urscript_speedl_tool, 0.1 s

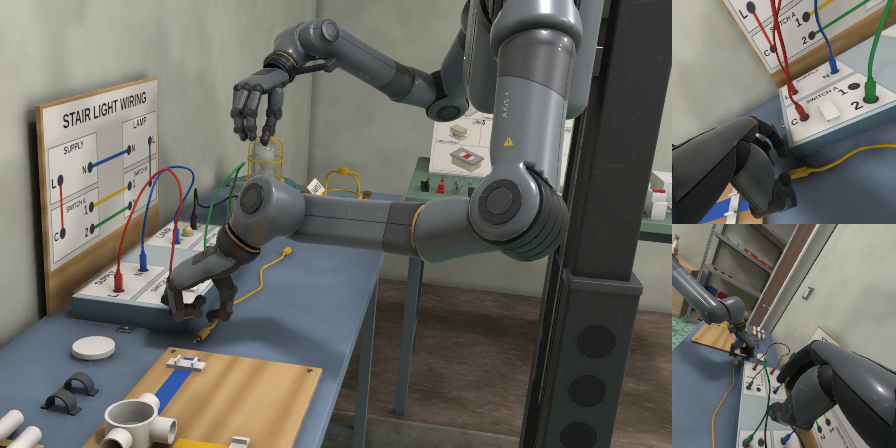R -126 259 1347, -7 95 -31, -56 -29 -78, 28, tips 17 24 124, 26 69 124, 6 69 125, -13 40 67. L -173 484 1027, 3 100 9, 100 -4 5, 9, tips 17 -28 108, 26 -64 109, 6 -43 75, -13 -40 66. Base. Camera 1366, 2 30 95, 100 -6 0

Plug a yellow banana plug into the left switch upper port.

speedl(in_tool([0.227, 0.003, 0.041, -0.48, 0.22, -0.13]), a=5) # right
rq_move(181) # right
set_thumb([0.000, 0.000, 0.000]) # right
set_index([0.000, 0.000, 0.000]) # right
set_middle([0.000, 0.000, 0.000]) # right
set_ring([0.000, 0.000, 0.000]) # right
speedl(in_tool([0.000, 0.000, 0.005, 0.00, 0.00, 0.00]), a=5) # left
rq_move(231) # left
set_thumb([0.000, 0.000, 0.000]) # left
set_index([0.000, 0.000, 0.000]) # left
set_middle([0.000, 0.000, 0.000]) # left
set_ring([0.000, 0.000, 0.000]) # left
set_base([0.000, 0.000, 0.00])
